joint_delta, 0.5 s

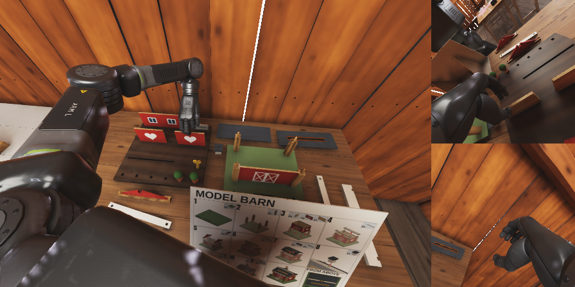R joints 77 93 -36 122 -93 61 -155, 409 -370 1290, 49 9 -86, 85 15 50, 40, tips 15 20 124, 21 74 125, 4 74 125, -12 75 122, -27 77 109. L joints 86 40 -100 61 116 -106 -141, 454 309 934, 0 -1 -100, 96 28 0, 24, tips 15 -27 124, 24 -66 126, 7 -66 125, -10 -40 66, -22 -39 60. Torso joints 340. Base. Head 22 51. Camera 68 28 1425, 57 24 -79, 38 -93 -1

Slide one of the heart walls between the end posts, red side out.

R500500500500500500500501t500500500i500499500m500500500r500500500l500500500 L496498499495494503495501t501499500i500500500m499499500r500500500l500500500 E500499
